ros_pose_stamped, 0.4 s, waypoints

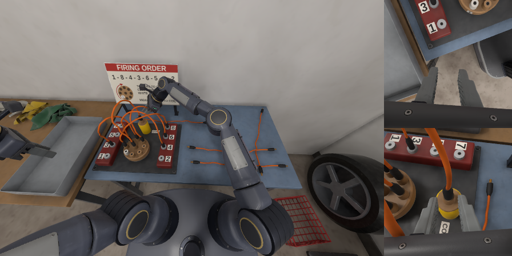R 540 300 173, -17 67 -72, 97 26 2, 28. L 218 499 312, 18 -9 -98, -43 -90 0, 28. Base. Head 3 53. Camera 46 6 702, 60 3 -80, 5 -100 0
right_pose: {position: {x: 0.5400, y: 0.3001, z: 0.1734}, orientation: {x: -0.563, y: -0.738, z: -0.233, w: 0.291}}
right_gripper: {position: 0.0276}
left_pose: {position: {x: 0.2176, y: 0.4993, z: 0.3117}, orientation: {x: 0.970, y: -0.220, z: 0.099, w: 0.022}}
left_gripper: {position: 0.0281}
base: {forward: 0.0000, left: 0.0000, turn_left: 0.000}
head: {pan: 0.049, tilt: 0.921}

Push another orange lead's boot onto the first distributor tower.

right_pose: {position: {x: 0.5650, y: 0.2068, z: 0.2645}, orientation: {x: -0.614, y: -0.695, z: -0.216, w: 0.306}}
left_pose: {position: {x: 0.2177, y: 0.4995, z: 0.3117}, orientation: {x: 0.970, y: -0.220, z: 0.099, w: 0.021}}
base: {forward: 0.0001, left: 0.0000, turn_left: 0.000}
